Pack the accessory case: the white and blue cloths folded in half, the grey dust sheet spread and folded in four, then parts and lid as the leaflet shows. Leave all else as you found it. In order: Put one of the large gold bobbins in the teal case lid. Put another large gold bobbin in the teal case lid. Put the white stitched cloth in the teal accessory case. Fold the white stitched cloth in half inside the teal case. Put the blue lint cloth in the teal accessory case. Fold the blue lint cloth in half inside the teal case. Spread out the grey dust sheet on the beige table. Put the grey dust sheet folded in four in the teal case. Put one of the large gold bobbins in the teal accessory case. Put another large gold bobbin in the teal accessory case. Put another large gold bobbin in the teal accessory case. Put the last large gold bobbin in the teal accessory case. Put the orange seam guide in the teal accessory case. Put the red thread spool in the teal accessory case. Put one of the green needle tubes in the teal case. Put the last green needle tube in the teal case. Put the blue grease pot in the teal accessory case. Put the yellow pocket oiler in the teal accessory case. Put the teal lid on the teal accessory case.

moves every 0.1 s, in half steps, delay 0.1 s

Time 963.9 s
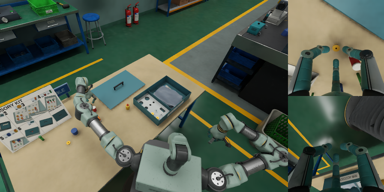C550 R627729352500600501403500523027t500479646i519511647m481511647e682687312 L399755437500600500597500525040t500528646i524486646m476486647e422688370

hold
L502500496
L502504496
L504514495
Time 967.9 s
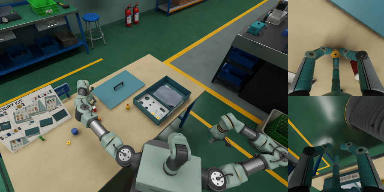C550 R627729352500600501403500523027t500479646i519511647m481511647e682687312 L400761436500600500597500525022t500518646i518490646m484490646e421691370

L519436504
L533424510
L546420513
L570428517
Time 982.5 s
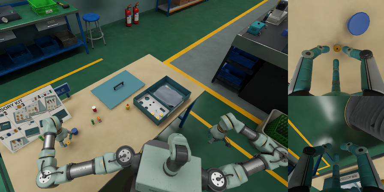C550 R627729352500600501403500523027t500479646i519511647m481511647e682687313 L379755353500600500572500570040t500528646i524486647m476486647e401704286

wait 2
L501498497
hold
L501500497
L502504499
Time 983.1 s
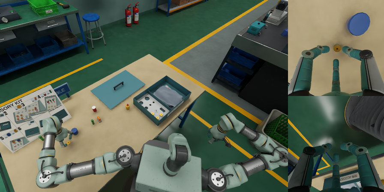C550 R627729352500600501403500523027t500479646i519511647m481511647e682687313 L379755353500600500571500570040t500528646i524486647m476486647e401704286

L503514498
L506522498
L508528497
L508530497
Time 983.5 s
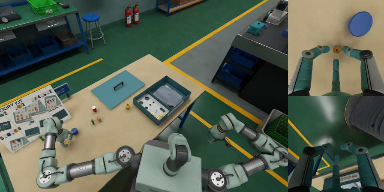C550 R627729352500600501403500523027t500479646i519511647m481511647e682687313 L380758353500600500571500570040t500528646i524486647m476486647e401705286

L507526496
L504518495
L502512496
L501508497
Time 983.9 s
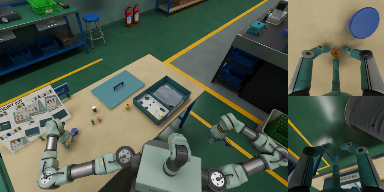C550 R627729352500600501403500523027t500479646i519511647m481511647e682687313 L381762352500600500571500570040t500528646i524486647m476486647e402707286

hold
L501502497
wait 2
Lt500496500i496502500m503502500
Lt500495500m504502500
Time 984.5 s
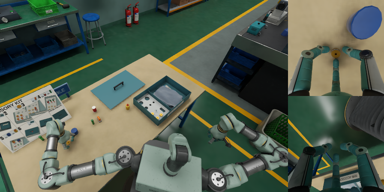C550 R627729352500600501403500523027t500479646i519511647m481511647e682687313 L381763352500600500571500570040t500528646i524486647m476486646e402708286

Lt500495500i496503500m504502500
Lt500495500i496503500m504502500
Lt500495500i496502500m504502500
Lt500495500i496502500m504502500
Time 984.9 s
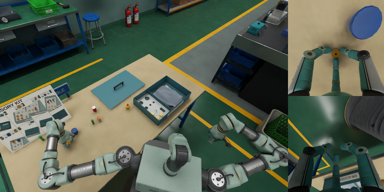C550 R627729352500600501403500523027t500479646i519511647m481511647e682687313 L381763352500600500571500570030t500522646i520488646m480488646e402708285

Lt500495500i496502500m504502500
Lt500495500i496502500m504502500
Lt500499499i498501499m502502499
Lt500497498i495503498m504503498
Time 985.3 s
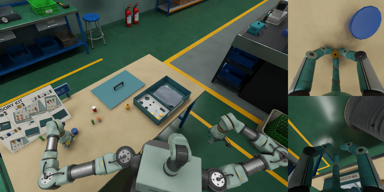C550 R627729352500600501403500523027t500479646i519511647m481511647e682687313 L381763352500600500571500570022t500517647i517490647m483489647e402708286

hold
hold
L501500497i496502498
L501498497e499504503
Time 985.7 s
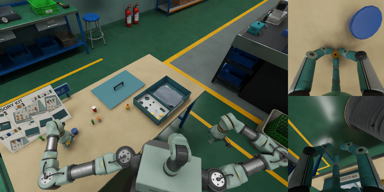C550 R627729352500600501403500523027t500479646i519511647m481511647e682687313 L381763352500600500571500570021t500517646i517490646m483490646e402708285

L501492497e499502503
L501484497e499500503
L502474499
L506466498
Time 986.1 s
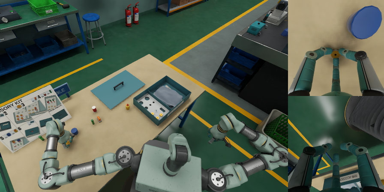C550 R627729352500600501403500523027t500479646i519511647m481511647e682687313 L380762352500600500571500570021t500517646i516490646m483490646e402708286

L513452499
L525440498
L540430503e497474499
L558428508
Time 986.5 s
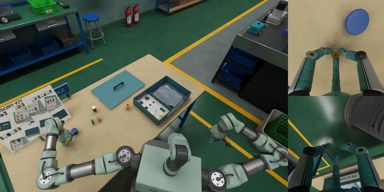C550 R627729352500600501403500523027t500479646i519511647m481511647e682687313 L382756352500600500571500570021t500517646i516490646m483490646e402705285

L578438522
L597452533
L612466542e489500545
L621476548i497503499m505501498e487504558
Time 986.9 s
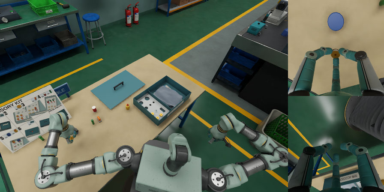C550 R627729352500600501403500523027t500479646i519511647m481511647e682687313 L394745355500600500571500570021t500517646i516490646m483490646e401701287

L623478552e486510575
L623478552e486504582
L625480551e488502593
L625480551e492496607
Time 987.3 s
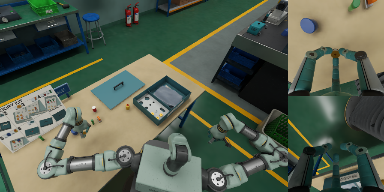C550 R627729352500600501403500523027t500479646i519511647m481511647e682687313 L414742364500600500571500570021t500517646i517491647m484489646e399702298

L626480552
L624480554i495502498m503503499
L624484556
L623486559
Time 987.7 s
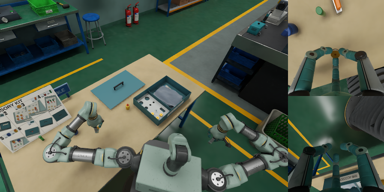C550 R627729352500600501403500523027t500479646i519511647m481511647e682687313 L435739372500600500571500570021t500517646i517490647m484490646e398701316

L624488561
L625490562
L624492564
L624492564e562448634
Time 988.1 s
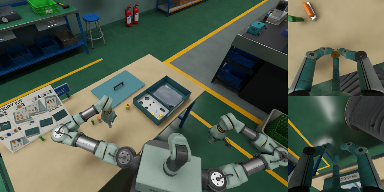C550 R627729352500600501403500523027t500479646i519511647m481511647e682687313 L456737382499600500571501570021t500517646i517490646m483490646e403692339

L624490564e574450631
L624490564
L624490564
L624492564
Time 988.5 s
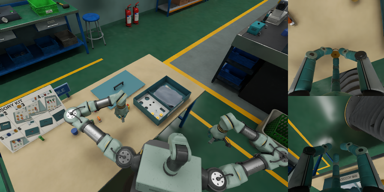C550 R627729352500600501403500523027t500479646i519511647m481511647e682687312 L477736393500600500571500570021t500517646i517490646m483490646e415684361

L624492564
L624492564i497503498m505502498
L621492563
L620494561
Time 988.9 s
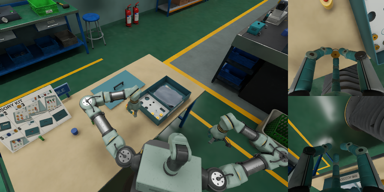C550 R627729352500600501403500523027t500479646i519511647m481511647e682687312 L498735404500600500571500570021t500517646i517490646m483490646e433680379

L614500560
L610508558
L604514555
L598518554
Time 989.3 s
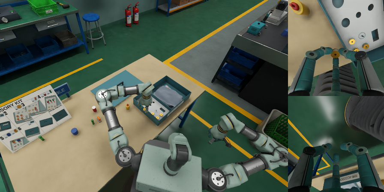C550 R627729352500600501403500523027t500479646i519511647m481511647e682687312 L518735414500600500571501570021t500517646i517491646m483490646e452678391

L591524549
L582532543
L566542534
L548552524
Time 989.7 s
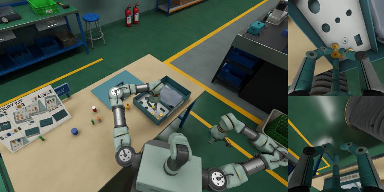C550 R627729352500600501403500523027t500479646i519511647m481511647e682687312 L534739422500600500571500570021t500517646i517491646m483490646e469680397

L527550513
L513546506
L504534502i496501499
L500528500
